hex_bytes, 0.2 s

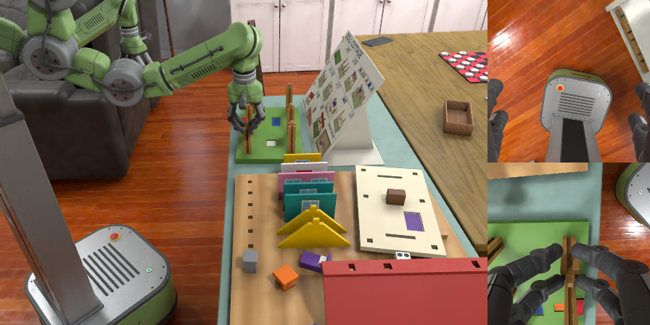R -16 556 985, 0 99 13, -100 -1 6, 7, tips 18 -13 146, 18 10 146, -18 14 146, -18 -13 146. L -405 552 1365, 0 100 0, 82 0 -57, 126, tips 18 74 147, 18 -74 147, -18 -74 147, -18 74 147. Base. Camera 679, -2 57 82, 100 4 0

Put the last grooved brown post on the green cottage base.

8028057FC800800800DCC8008008008008008008008008008007F27FE7FB7FD7FE800800800000800800800800800800800800800800800800800800800
